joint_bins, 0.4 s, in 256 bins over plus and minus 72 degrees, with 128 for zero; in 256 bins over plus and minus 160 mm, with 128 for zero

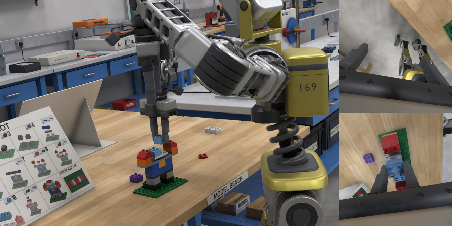R joints 100 38 -104 121 -87 79 25, 357 -115 158, 0 0 -100, -83 56 0, 30. L joints 126 69 -88 117 -59 115 -124, 311 291 380, 0 0 -100, 0 -100 0, 110. Torso joints 477. Base. Camera 144 1558 628, 10 -97 -23, -99 -9 -8

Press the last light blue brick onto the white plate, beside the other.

124 126 125 127 123 125 129 47 128 128 128 128 128 128 128 255 128 128 128 128
